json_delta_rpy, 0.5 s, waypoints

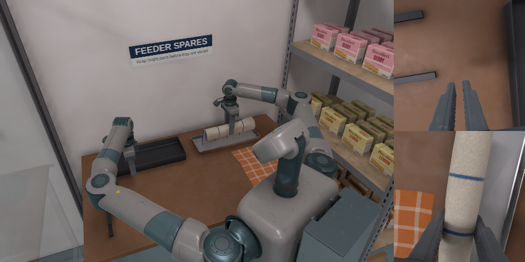R 674 -421 105, 0 0 -100, 93 -36 0, 44. L 740 151 113, 0 0 -100, 92 -39 0, 12. Base. Camera -245 558 1024, 64 -52 -57, -65 -76 -4

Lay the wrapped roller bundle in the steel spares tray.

{"right": {"position": {"x": 13.2, "y": -5.2, "z": -25.5}, "rotation": {"roll": 0.0, "pitch": 0.0, "yaw": -0.2}, "grip": 0.26}, "left": {"position": {"x": -0.2, "y": 0.1, "z": 0.2}, "rotation": {"roll": -0.1, "pitch": 0.0, "yaw": 0.0}}, "base": {"forward": 0.1, "left": 0.0, "turn_left": 0.0}}
